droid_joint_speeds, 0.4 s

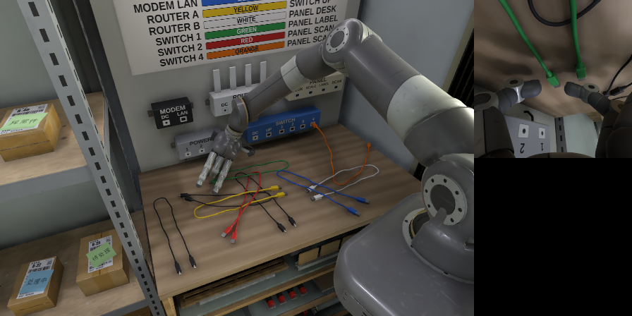R joints 25 71 34 74 -24 35 -147, 781 43 23, 25 36 -90, -72 69 8, 32, tips 0 -29 158, 30 125 157, 0 27 160, -30 124 157. Torso joints 885. Base. Camera 2 438 711, 68 -44 -59, -56 -82 -4

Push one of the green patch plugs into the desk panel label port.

[-0.01, 0.09, 0.01, -0.07, 0.00, -0.02, -0.03, 0.79, 0.000, 0.000, 0.000, 0.000, 0.000, 0.000, 0.000, 0.000, 0.000, 0.000, 0.000, 0.000, 0.000, 0.000, 0.000, 0.000]
